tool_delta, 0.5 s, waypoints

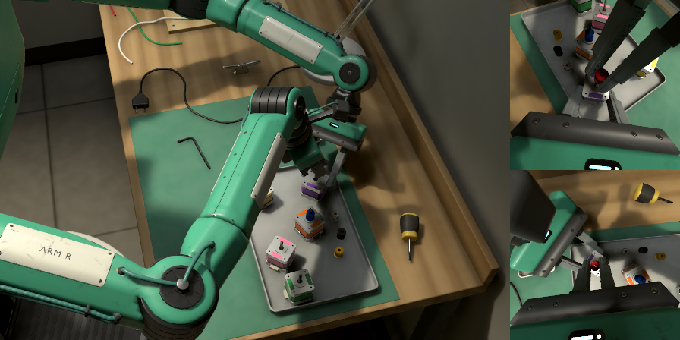R 128 999 764, 40 91 13, 32 0 -95, 15. L 136 1051 780, -30 74 -60, -89 0 45, 42. Base. Camera 1087, 1 80 60, 100 -1 0

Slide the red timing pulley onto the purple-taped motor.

R497500508500500500494 L500500500500500500494 B500500500
